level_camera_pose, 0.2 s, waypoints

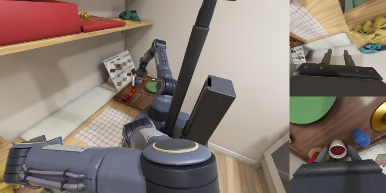R 21 676 1237, -10 98 14, -81 0 -59, 66. L -303 462 273, -39 72 58, -83 0 -56, 40. Base. Camera 1472, 6 58 81, 99 -11 0
R505669559490598514419500441066 L424615318461572558417500444040 B500500500

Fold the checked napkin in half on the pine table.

R506661559 L425615323465575556414498449040
